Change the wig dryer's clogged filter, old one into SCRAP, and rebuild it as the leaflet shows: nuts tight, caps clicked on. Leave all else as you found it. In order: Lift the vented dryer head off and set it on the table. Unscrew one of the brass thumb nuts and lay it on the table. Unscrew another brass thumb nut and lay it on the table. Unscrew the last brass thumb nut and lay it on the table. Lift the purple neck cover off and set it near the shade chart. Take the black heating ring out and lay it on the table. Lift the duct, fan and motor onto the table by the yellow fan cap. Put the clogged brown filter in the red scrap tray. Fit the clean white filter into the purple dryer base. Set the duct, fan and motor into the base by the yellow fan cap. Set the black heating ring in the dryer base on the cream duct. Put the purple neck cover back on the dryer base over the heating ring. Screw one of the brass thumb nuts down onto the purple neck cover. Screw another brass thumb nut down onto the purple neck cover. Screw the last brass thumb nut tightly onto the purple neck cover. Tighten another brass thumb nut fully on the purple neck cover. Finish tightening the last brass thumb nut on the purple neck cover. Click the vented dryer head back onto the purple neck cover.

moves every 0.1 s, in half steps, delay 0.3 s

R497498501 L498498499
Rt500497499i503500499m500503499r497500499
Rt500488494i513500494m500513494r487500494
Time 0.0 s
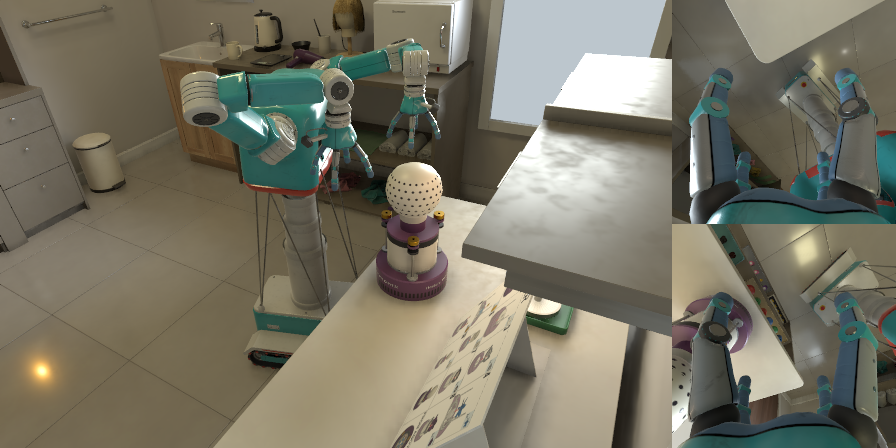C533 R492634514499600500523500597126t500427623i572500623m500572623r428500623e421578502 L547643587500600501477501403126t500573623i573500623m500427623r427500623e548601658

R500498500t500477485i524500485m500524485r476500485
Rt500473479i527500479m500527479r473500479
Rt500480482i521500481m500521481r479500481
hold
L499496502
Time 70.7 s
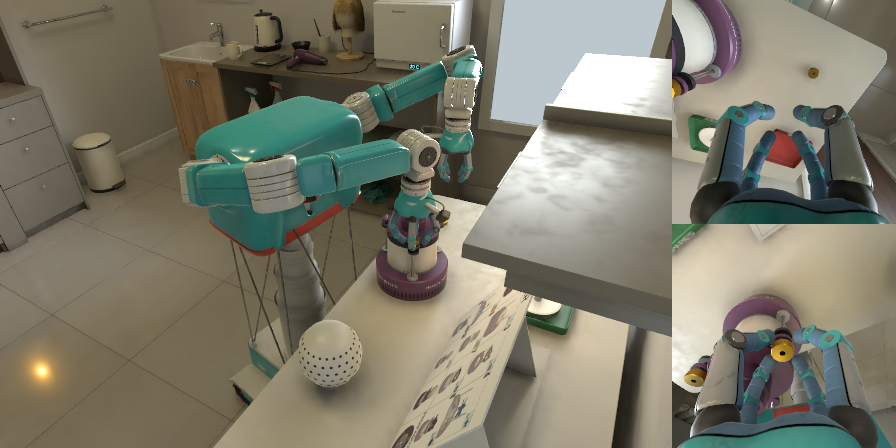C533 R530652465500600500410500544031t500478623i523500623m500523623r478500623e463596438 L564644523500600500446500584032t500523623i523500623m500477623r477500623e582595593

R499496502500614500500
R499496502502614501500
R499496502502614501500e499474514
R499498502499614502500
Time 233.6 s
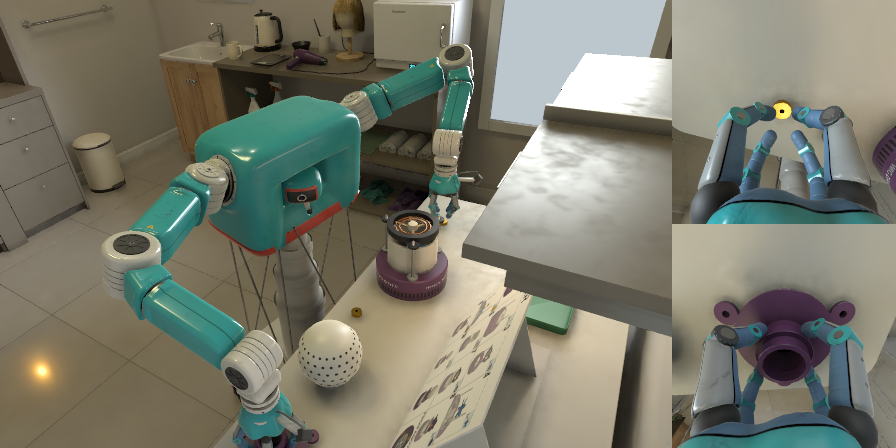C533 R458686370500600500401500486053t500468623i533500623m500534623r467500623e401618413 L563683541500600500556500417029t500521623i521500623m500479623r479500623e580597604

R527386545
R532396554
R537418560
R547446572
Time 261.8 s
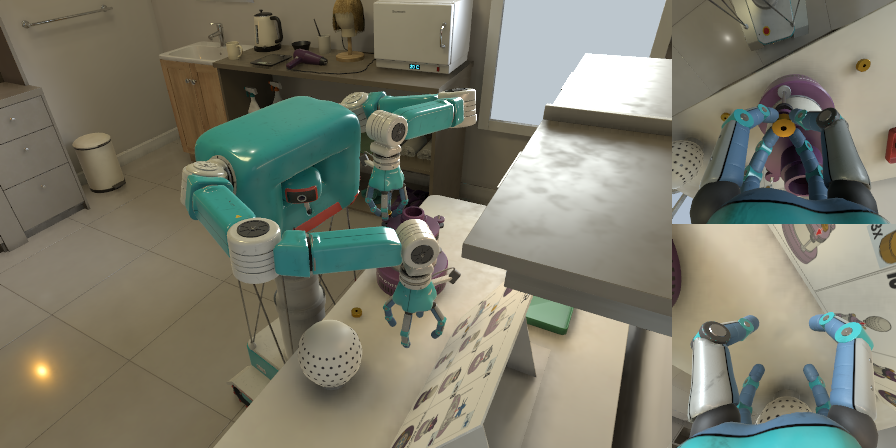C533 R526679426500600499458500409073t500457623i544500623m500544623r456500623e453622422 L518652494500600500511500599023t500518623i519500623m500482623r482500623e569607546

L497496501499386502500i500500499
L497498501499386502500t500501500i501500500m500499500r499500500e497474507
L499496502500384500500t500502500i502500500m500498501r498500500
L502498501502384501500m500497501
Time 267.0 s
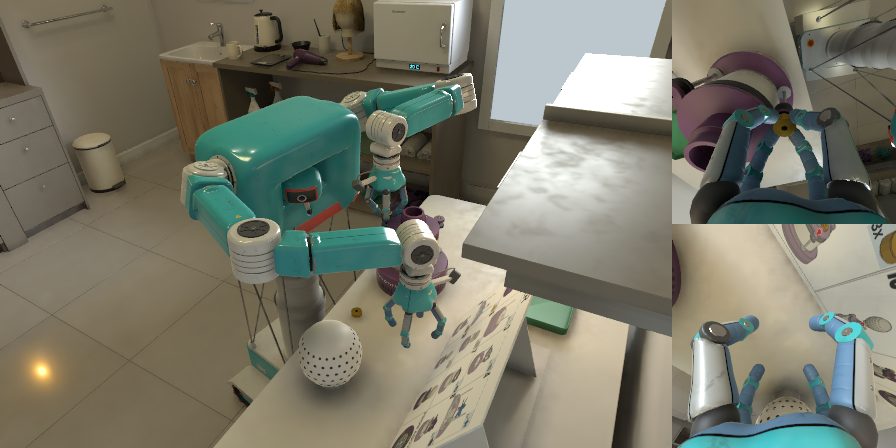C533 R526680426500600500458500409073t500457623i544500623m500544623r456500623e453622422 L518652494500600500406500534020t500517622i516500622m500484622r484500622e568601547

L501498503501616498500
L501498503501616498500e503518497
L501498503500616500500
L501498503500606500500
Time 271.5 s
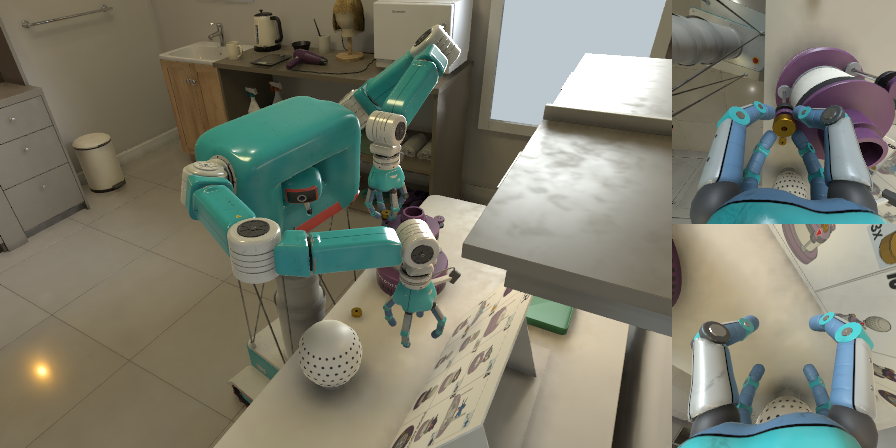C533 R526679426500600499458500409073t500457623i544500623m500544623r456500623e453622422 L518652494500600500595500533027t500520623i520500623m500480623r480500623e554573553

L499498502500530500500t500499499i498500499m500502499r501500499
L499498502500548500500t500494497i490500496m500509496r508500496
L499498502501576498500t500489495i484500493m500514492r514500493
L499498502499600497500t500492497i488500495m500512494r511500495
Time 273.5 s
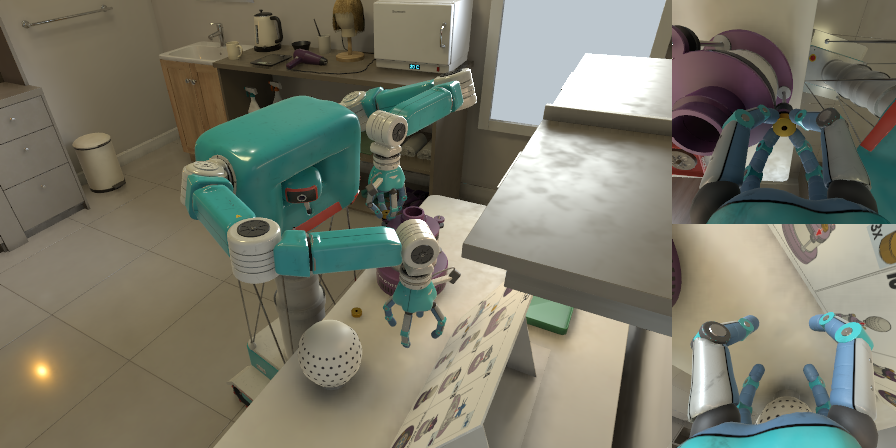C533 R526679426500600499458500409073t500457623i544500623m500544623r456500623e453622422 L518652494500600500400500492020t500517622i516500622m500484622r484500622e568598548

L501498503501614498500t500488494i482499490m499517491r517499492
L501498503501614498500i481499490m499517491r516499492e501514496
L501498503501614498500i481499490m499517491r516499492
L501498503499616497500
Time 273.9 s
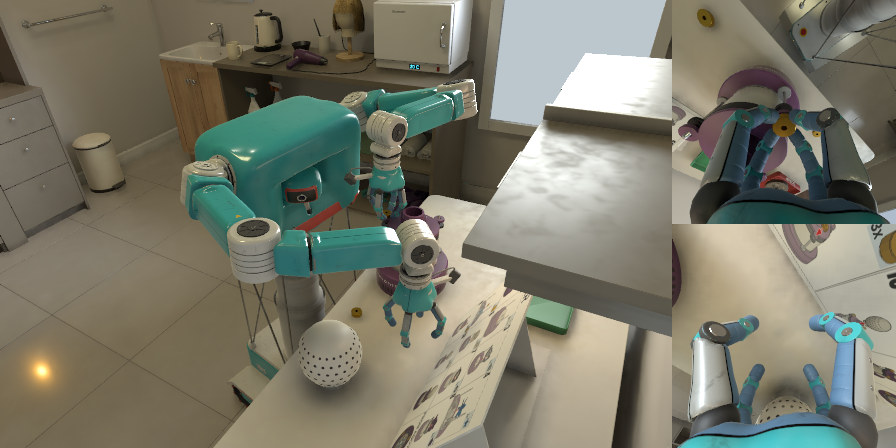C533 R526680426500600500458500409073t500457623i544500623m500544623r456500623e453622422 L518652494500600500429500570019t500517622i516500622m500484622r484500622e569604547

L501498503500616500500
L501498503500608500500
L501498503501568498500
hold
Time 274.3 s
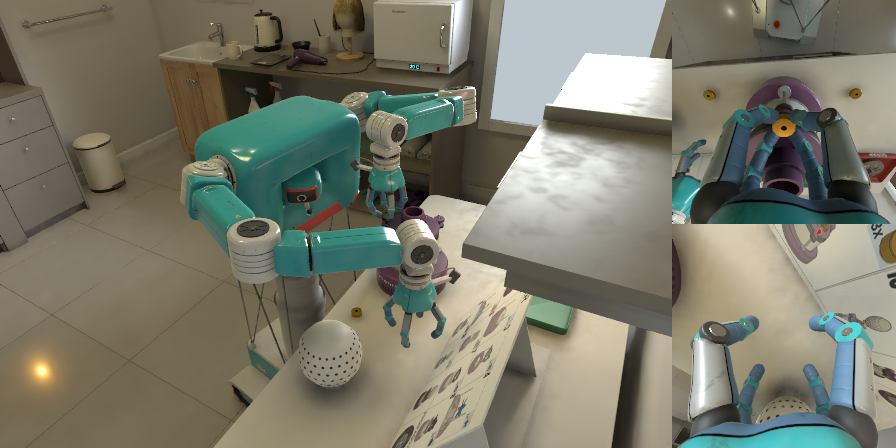C533 R526679426500600499458500409073t500457623i544500623m500544623r456500623e453622422 L518652494499600500507500600019t500516622i516500622m500484622r484500622e569608546

hold
hold
Rt500508500i492500500m500492500r508500500 Lt500494497i490499495m500509496r508499496
Rt500512500i488500500m500488500r512500500 L501494503t500501500i499500500m500501500r501500500
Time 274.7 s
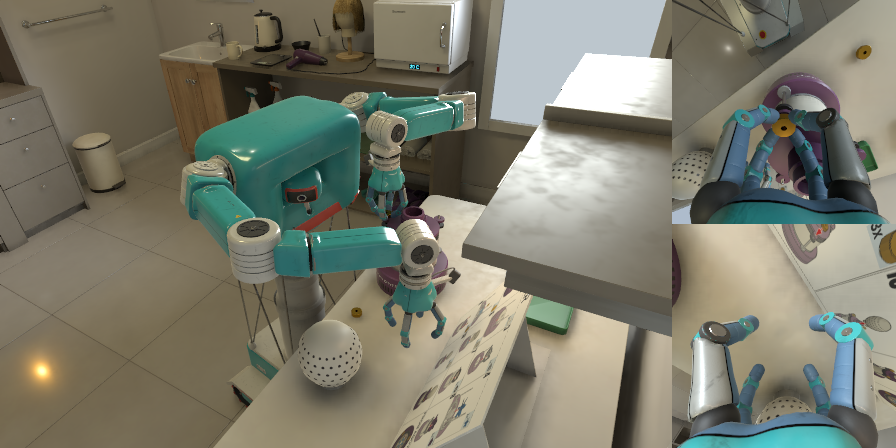C533 R526679426500600499458500409073t500457623i544500623m500544623r456500623e453622422 L518652494500600500536500593019t500516622i516500622m500484622r484500622e569609545

Rt500512500i488500500m500488500r512500500 L501476503t500502500i501500500m500499500r499500500
Rt500512500i488500500m500488500r513500500 L501456503t500503500i502500500m500498500r498500500
Rt500502499i496500499m500496499r504500499 L500436504498494499500t500503500i502500499m500498499r497500500
R496496505t500508497i488500496m500488496r512500496 L502432507500484500500i504500500m500496500r496500500
R483498515t500504500i495500500m500495500r505500500 L509450514499458502500t500502500r496500500
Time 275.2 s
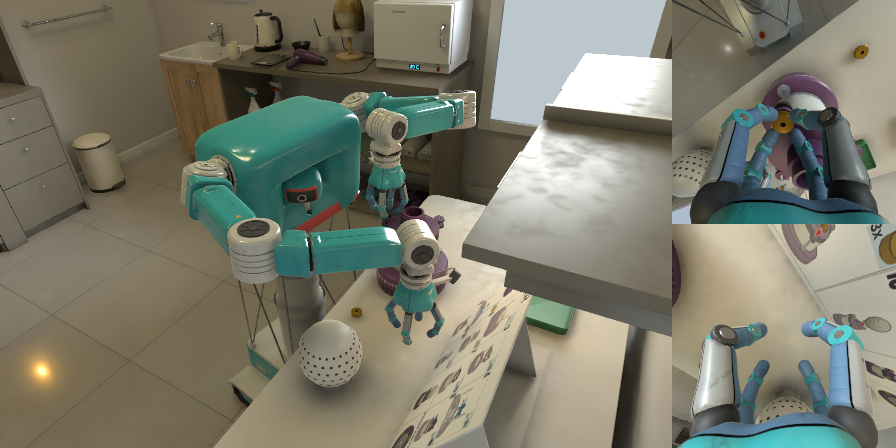C533 R526680426500600499458500409048t500470623i531500623m500531623r469500624e453622422 L518648494500600501536499593023t500518622i518500623m500482623r483500622e568607545

R469502529t500506499i492500498m500492498r508500498 L516476524499430502500t500502501r497500501e513470533
R452504545t500499502i501500502m500501502r499500502 L522500532500406500500i502500500m500498500
R436506558t500502500i496500499m500496499r504500499 L526514536500392500500
R426506567t500509497i487500495m500487495r513500495 L528524537500388500500
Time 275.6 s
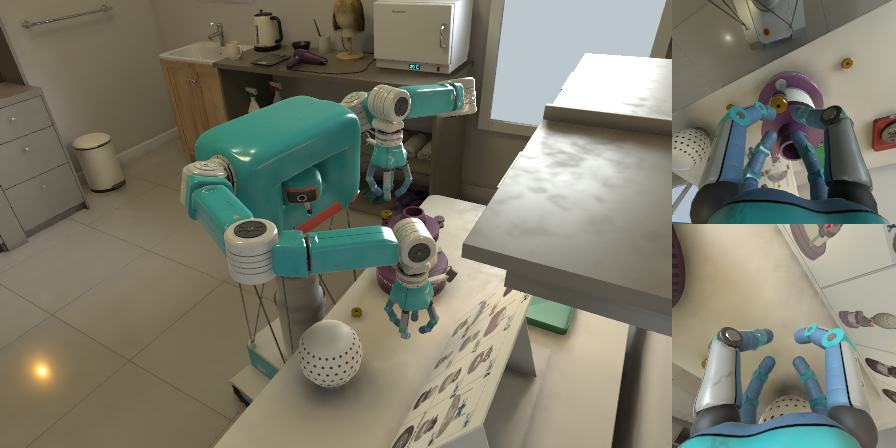C533 R523680429500600499458500409033t500476622i523500622m500523622r477500622e450622421 L521638497499600500506500600029t500521622i521500623m500479623r479500622e569600549

R424506573t500503499i496500499m500496499r504500499 L530528538501384503500
R430506567t500497501i505500502m500505502r495500502 L528530537501384503500e521490551
R439506557499500502500 L528534537500384500500
R453504544 L528536537500384500500
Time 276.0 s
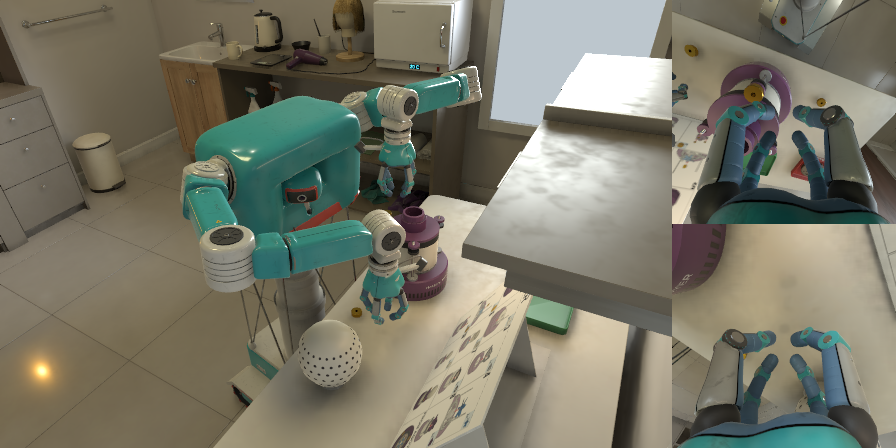C533 R507682443501600500458500409020t500482621i515500619m500515620r485500620e440622416 L527643505500600500431500572032t500522623i523500623m500477623r478500623e574598560

R469502529 L528538537500386500500
R483500515 L530542538500386500500
L528544537499386502500e512502546
L528546537499384502500e510502545
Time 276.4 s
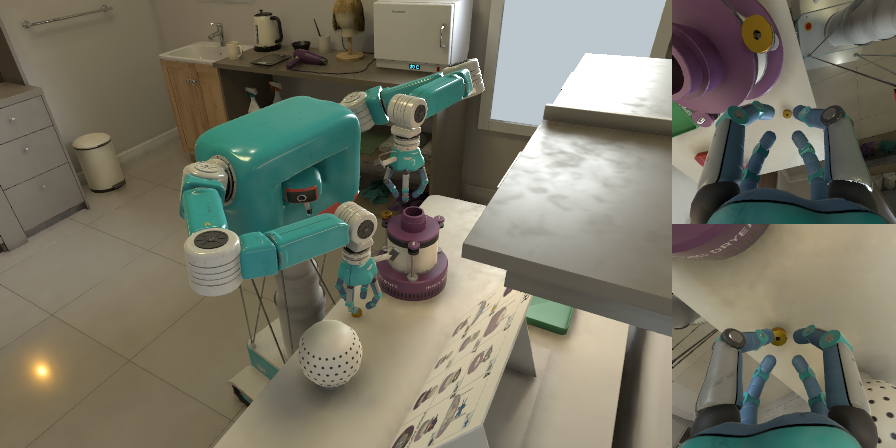C533 R497683453500600499458499409033t500476623i523500623m500523623r477500623e436622415 L533651513500600500400500493032t500522623i523500623m500477623r478500623e578597570

L528548537500384500500e511506543
L528556537500384500500e511514539
L529562535500388500500e511518537
L527570534500396500500
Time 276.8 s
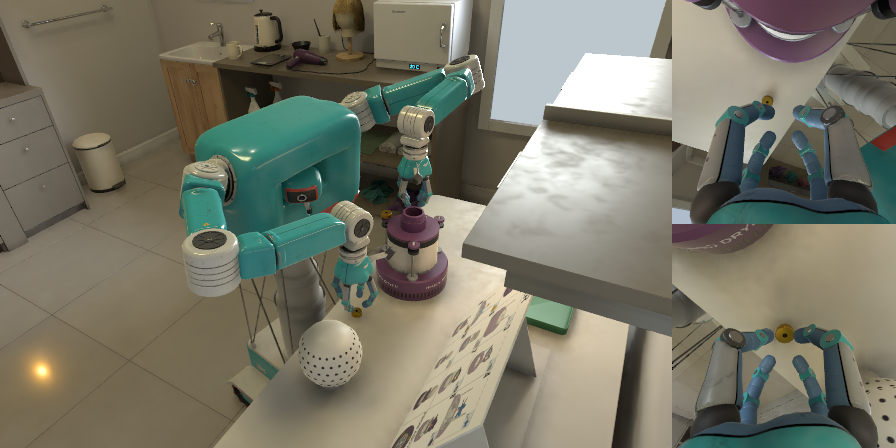C533 R496683453500600499457500409034t500476623i524500623m500524623r477500623e435622415 L540662521500600500440500420032t500522623i523500623m500477623r478500623e581598580

L522570530500410500500
L515556521500432500500
L509538514500456500500
L503520508500478500500
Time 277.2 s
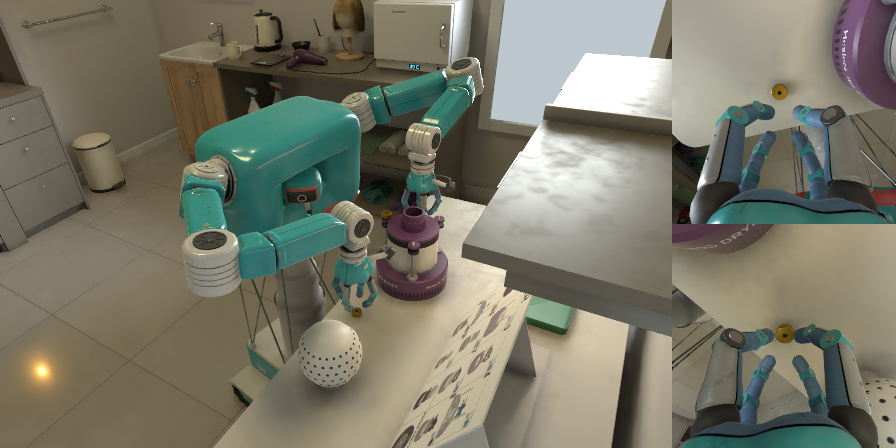C533 R496683453500600500458500409034t500476623i524500623m500524623r477500623e435622415 L546677528500600500513500401032t500522623i523500623m500477623r478500623e583604587

hold
hold
hold
R502512501
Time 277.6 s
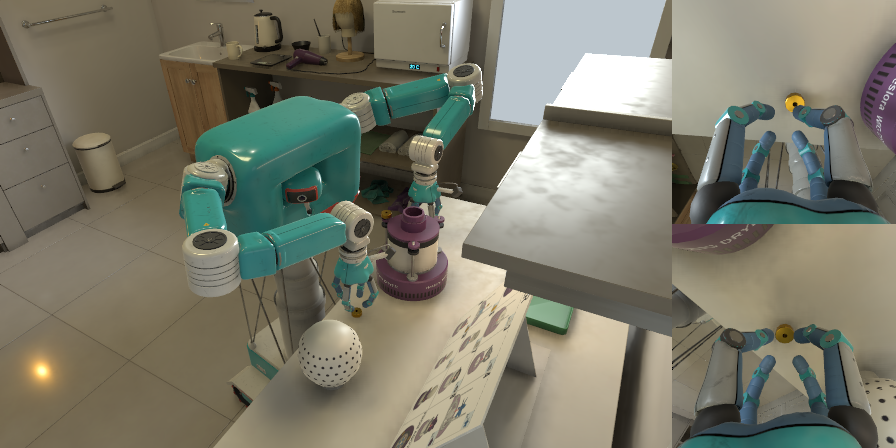C533 R496683453500600499458499409034t500476623i524500623m500524623r477500623e435622415 L547683530500600500533500405032t500522623i523500623m500477623r478500623e584607588

R502526501500498500500
R502530501
R503524499
R500520500
R497516501
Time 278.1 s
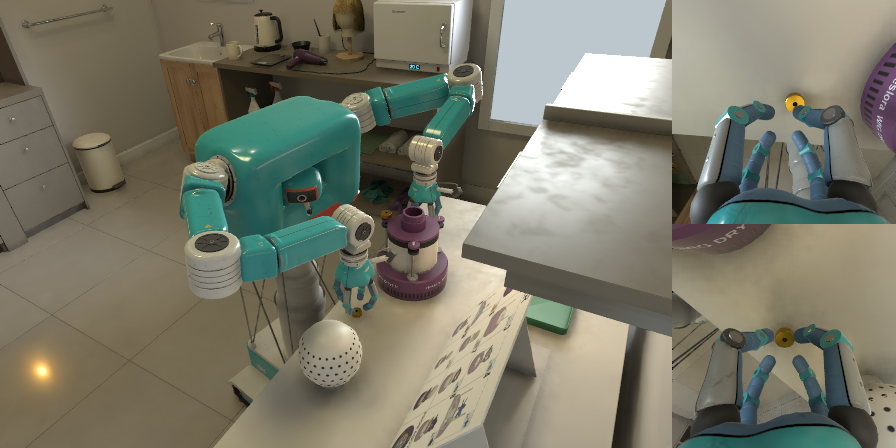C533 R497687453500600500458499409034t500476623i524500623m500524623r477500623e436625415 L547683530500600500532500405032t500522623i523500623m500477623r478500623e584607588

hold
R499500502
hold
hold
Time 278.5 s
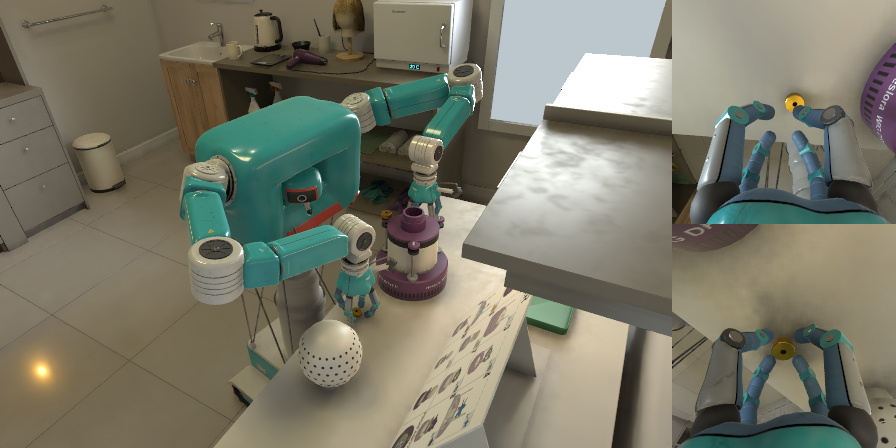C533 R497692453500600500458500409034t500476623i524500623m500524623r477500623e436627415 L547683530500600500532500405032t500522623i523500623m500477623r478500623e584607588

R500496500t500503500i497500500m500496500r504500500
Rt500504500i496500500
Rt500504500i496500500m500496500r505500500
Rt500504500i496500500m500495500r505500500
Rt500504500i496500500r505500500
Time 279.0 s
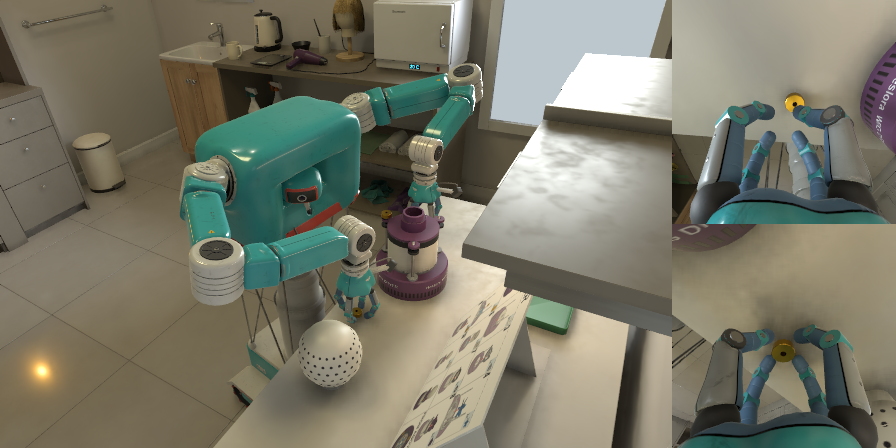C533 R497692453500600500458500409029t500478623i522500623m500521623r479500623e436627415 L547683530500600500532500405032t500522623i523500623m500477623r478500623e584607588

Rt500504500i496500500m500495500r505500500
Rt500504500i495500500m500499500r501500500
R499494502t500503499i495500498m500495498r506500498
R499478502t500508496i488500494m500487493r513500493
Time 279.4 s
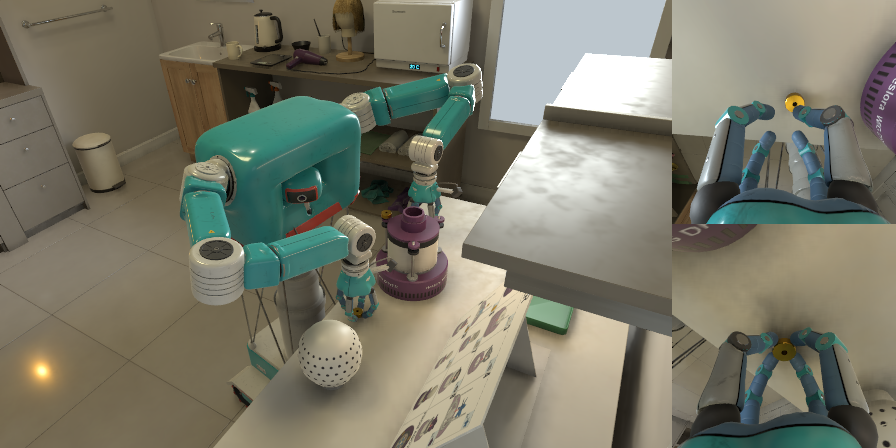C533 R497692453500600500458500409021t500483623i518500623m500518624r483500624e436627415 L547683530500600500532500405032t500522623i523500623m500477623r478500623e584607588

R501458503500498500500t500511493i483500490m500482490r519500489
R507434505500486500500t500508495i487500493m500486493r514500492
R517414507500474500500
R529400509500456500500
R542394514501438498500t500508496r514500493e536446518 Le500498500
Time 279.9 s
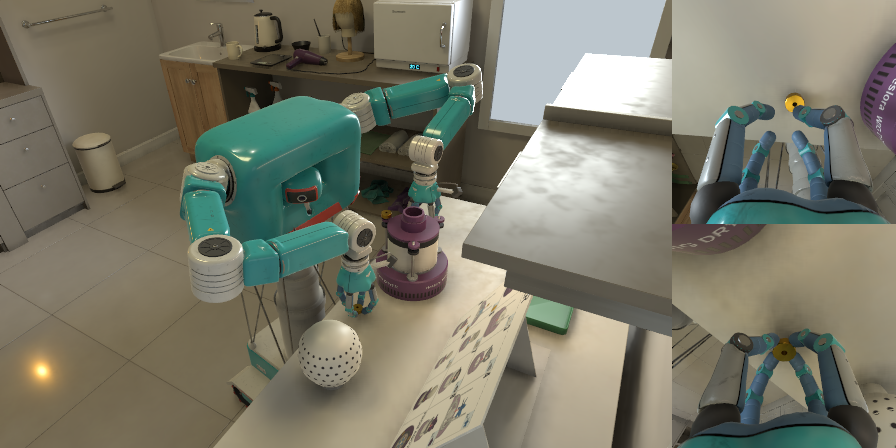C533 R497686453500600500460500408019t500484622i517500623m500516622r484500623e437622415 L547683530500600500532500405032t500522623i523500623m500477623r478500623e584607588

R555396520501420498500t500509496i486500493m500485493r515500493
R562400522500406500500t500510495i484500491m500483491r517500491
R568412525500398500500t500512494i482500490m500482490r519500490
R570422524500396500500
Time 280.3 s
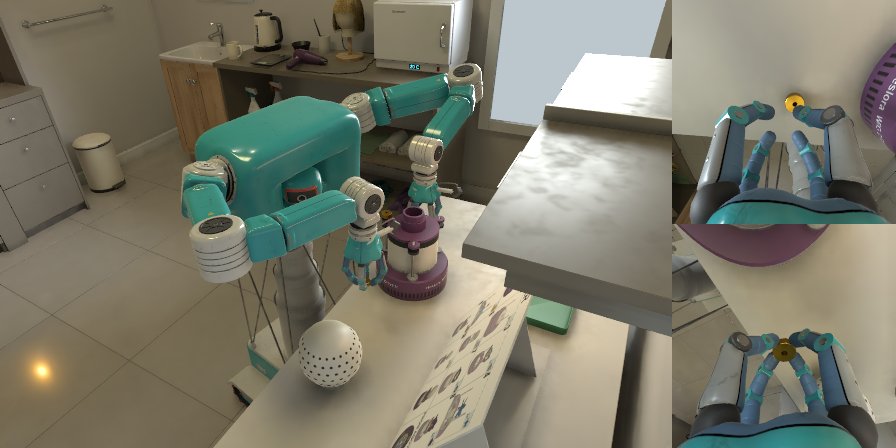C533 R505665455501600500497500400019t500484622i517500623m500516623r484500623e444612419 L547683530500600500532500405032t500522623i523500623m500477623r478500623e584606588

R568436523501398498500
R562450522501404498500
R551470518501420498500
R538488513500440500500
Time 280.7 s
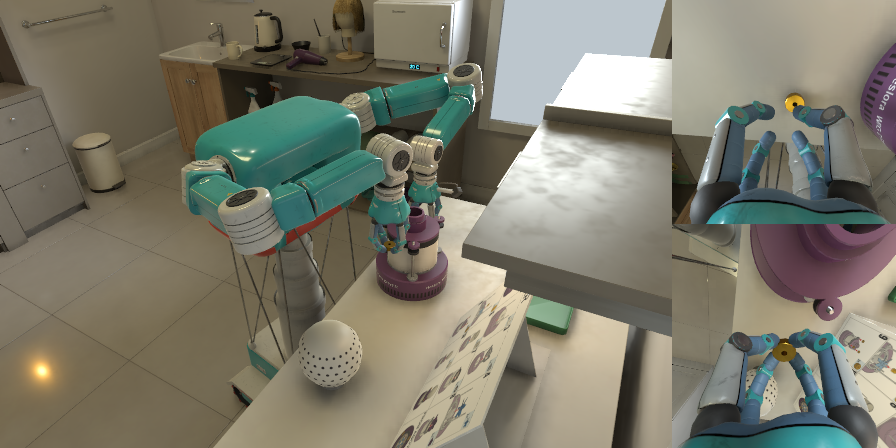C533 R520647460500600500566500425019t500484622i516500622m500516622r484500623e459606428 L547683530500600500532500405032t500522623i523500623m500477623r478500623e584606588

R523506507498462499500
R509520504499482497500
R501518503
hold
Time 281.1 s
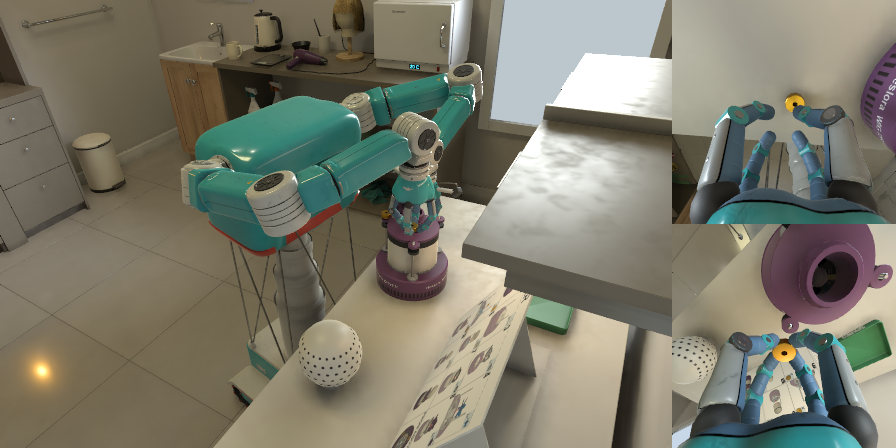C533 R531642464500600500595500470019t500484622i516500622m500516622r484500623e467606435 L547683530500600500532500405032t500522623i523500623m500477623r478500623e584606588

R499496502500500500500
hold
hold
R496506505500474500500
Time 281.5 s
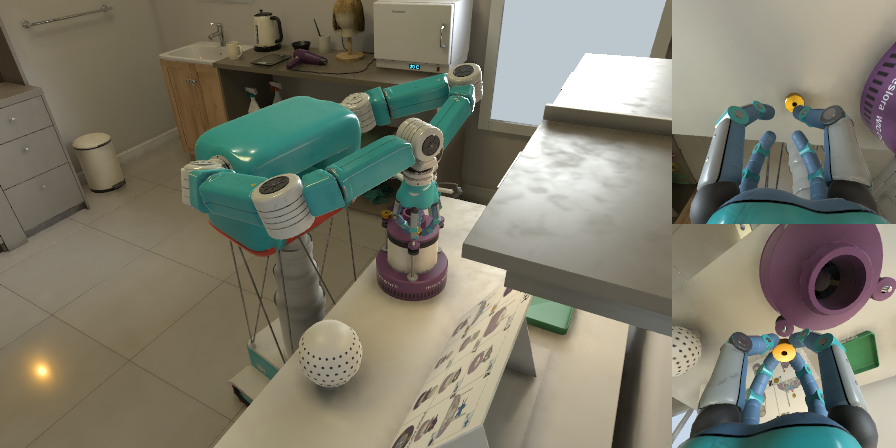C533 R532645464501600500597499474019t500484622i516500622m500516622r484500623e467607435 L547683530500600500532500405032t500522623i523500623m500477623r478500623e584606588

R494514509500448500500
R494516509500444500500
R495514507501456498500
R496512505501474498500
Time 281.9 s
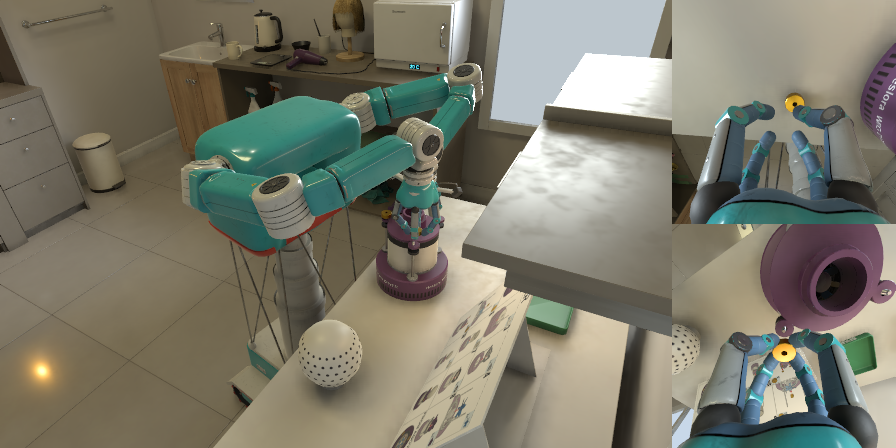C533 R531647464500600500599500487019t500484622i516500622m500516622r484500623e467608434 L547683530500600500532500405032t500522623i523500623m500477623r478500623e584606588

R497510501
R500512500
R499510502
R499506502
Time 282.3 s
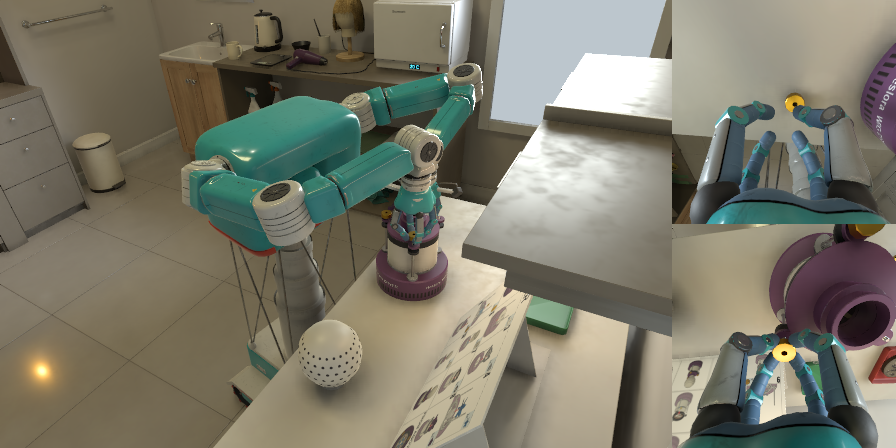C533 R531650465501600501599499514019t500484622i516500622m500516622r484500623e466611433 L547683530500600500532500405032t500522623i523500623m500477623r478500623e584606588

hold
hold
R500500500499516502500
R500500500499534502500
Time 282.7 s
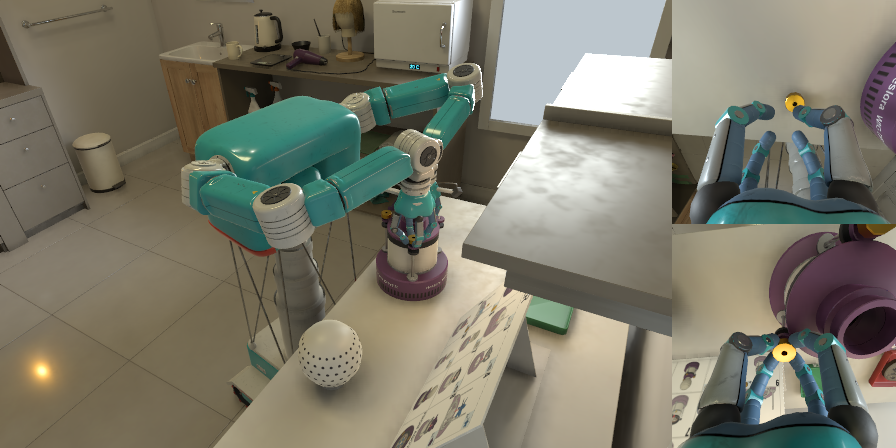C533 R531652465501600501599499514018t500484622i516500622m500516622r485500623e466612433 L547683530500600500532500405032t500522623i523500623m500477623r478500623e584606588

R500500500500554500500
R500500500500570500500
R500500500499590502500
R499500502499608502500
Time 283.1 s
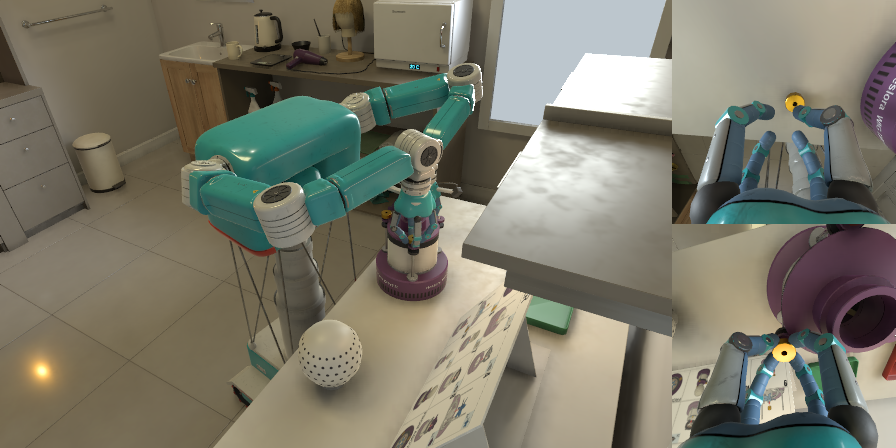C533 R531652465500600500600500492018t500484622i516500622m500516622r485500623e467611433 L547683530500600500532500405032t500522623i523500623m500477623r478500623e584606588

R499500502500616500500
R499500502500618500500
R499500502499618502500
R499500502499618502500e496486500
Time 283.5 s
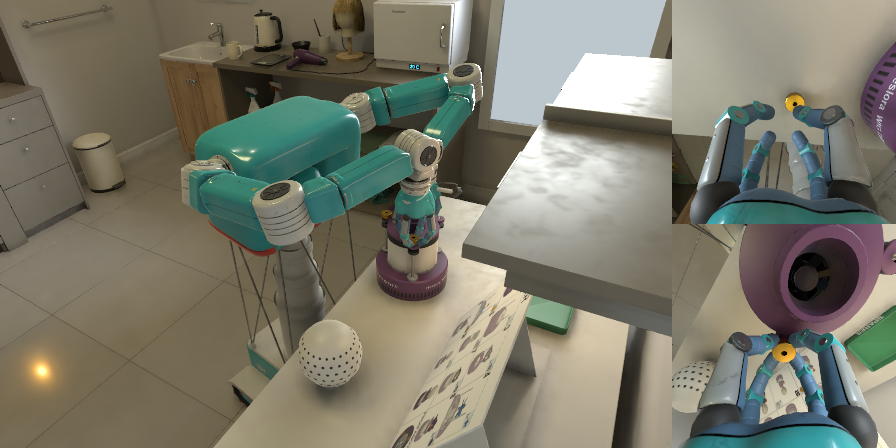C533 R531652465501600500568500427018t500484622i516500622m500516622r484500623e466610433 L547683530500600500532500405032t500522623i523500623m500477623r478500623e584606588

R499500502500618500500
R499500502500616500500
R499500502499616502500
R501500503499616502500
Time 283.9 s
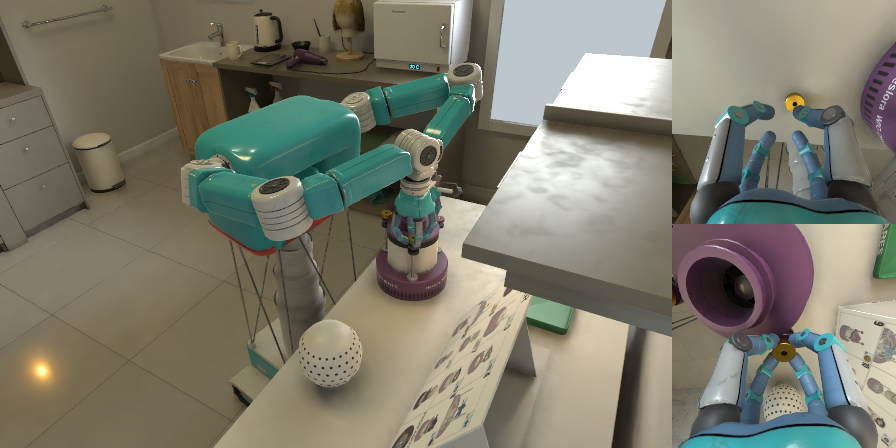C533 R530652466500600500488500401018t500484622i516500622m500516622r484500623e466607434 L547682530500600500532500405032t500522623i523500623m500477623r478500623e584606588

R501500503499616502500
R501500503500616500500
R501500503500616500500
R501500503500616500500
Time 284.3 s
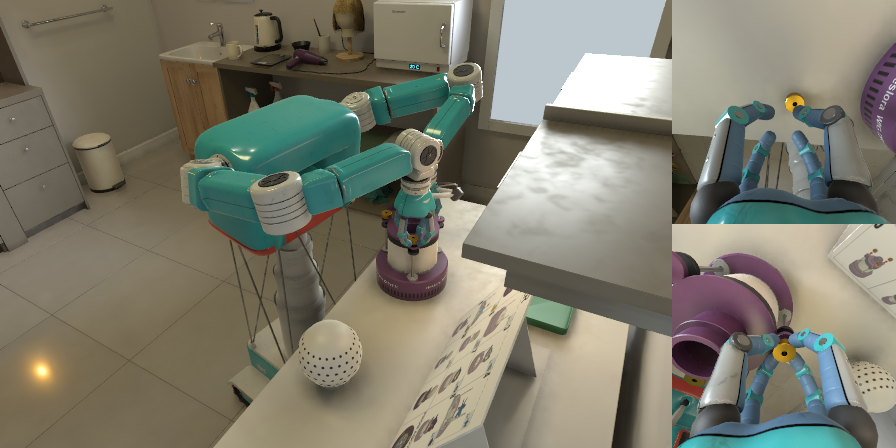C533 R530652466500600499417499444018t500484622i516500622m500516622r484500623e466605434 L547683530500600500532500405032t500522623i523500623m500477623r478500623e584606588

R501500503499618502500e498484506
R501498503499616502500
R501498503500614500500
R501498503500616500500
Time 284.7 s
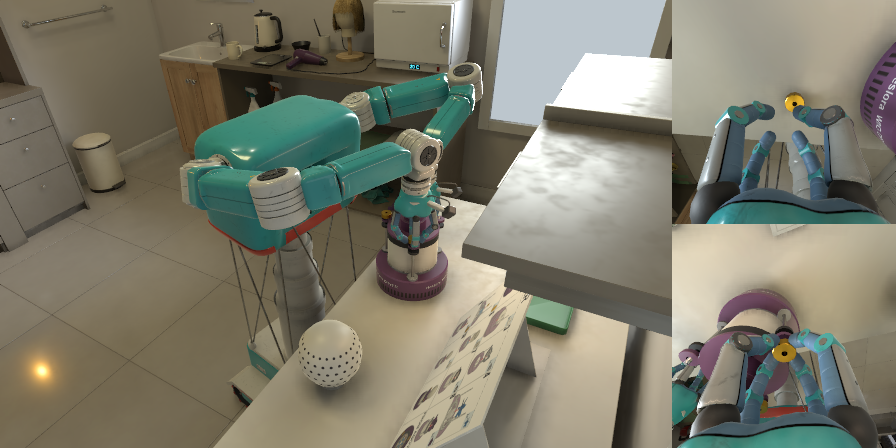C533 R531652466499600500404500527018t500484622i516500622m500516622r485500623e465602435 L547683530500600500532500405032t500522623i523500623m500477623r478500623e584606588

R501496503500616500500
R501496503502616501500
R501496503502616501500
R501494503500616500500
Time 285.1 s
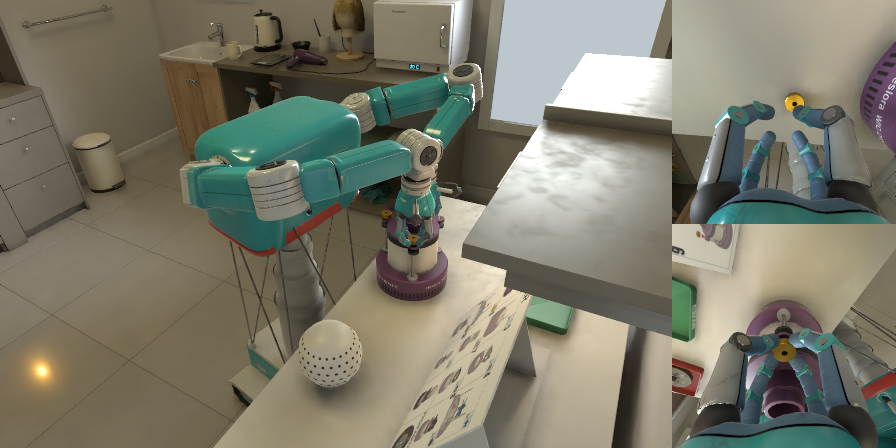C533 R531652465499600500458500591018t500484622i517500622m500516622r485500623e465598436 L547683530500600500532500405032t500522623i523500623m500477623r478500623e584606588

R501494503499616502500e497472512
R501494503500608500500
R501494503500568500500
hold
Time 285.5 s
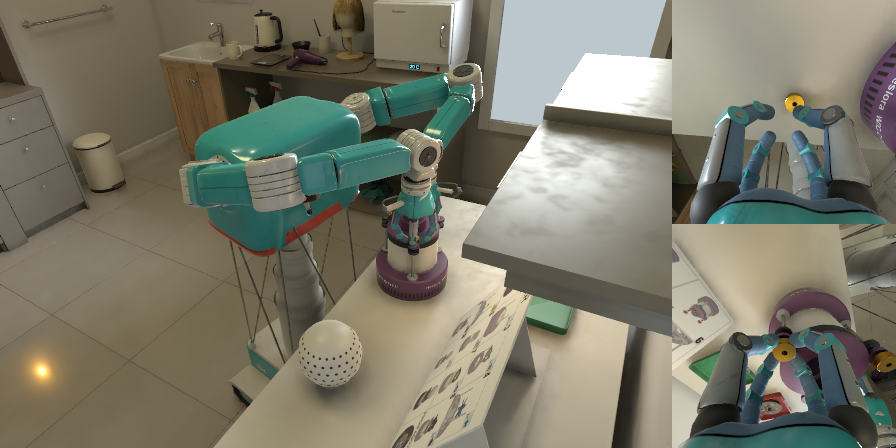C533 R530652465499600500541500591019t500484622i517500622m500516622r485500623e464594437 L547683530500600500532500405032t500522623i523500623m500477623r478500623e584606588

hold
R503494503501500498500
hold
R499496502500500500500m499483491
